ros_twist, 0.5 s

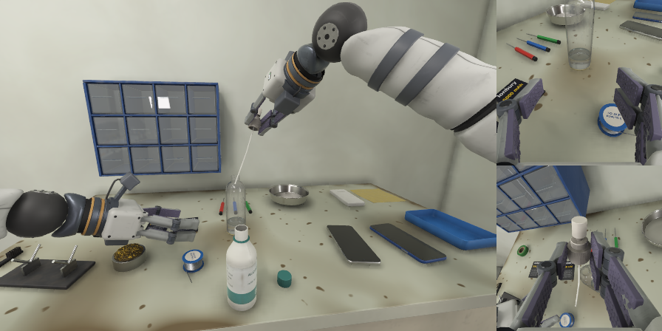R 619 -91 302, 78 35 -51, 15 -91 -39, 27. L 571 86 83, 49 -79 -37, -85 -52 0, 86. Camera 147 -11 308, 97 -12 -23, -12 -99 0

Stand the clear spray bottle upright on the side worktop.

right_twist: {linear: {x: 0.017, y: 0.027, z: 0.046}, angular: {x: -0.24, y: -0.46, z: 0.46}}
right_gripper: {position: 0.021}
left_twist: {linear: {x: 0.078, y: -0.127, z: -0.008}, angular: {x: 0.00, y: 0.00, z: 0.00}}
left_gripper: {position: 0.086}
